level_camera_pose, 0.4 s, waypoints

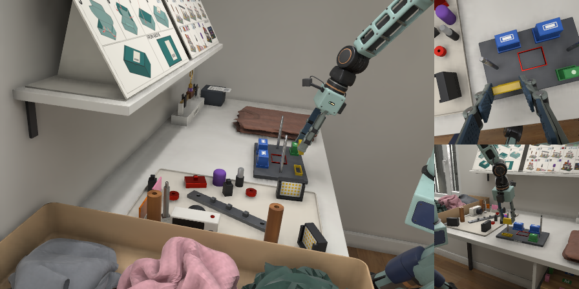R 306 409 1067, -34 94 3, 10 0 100, 50. Base. Camera 530, 3 38 92, 100 -9 0
R576602517466594503510500600050 B500500500

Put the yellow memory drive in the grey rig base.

R578614517466594504510500600040
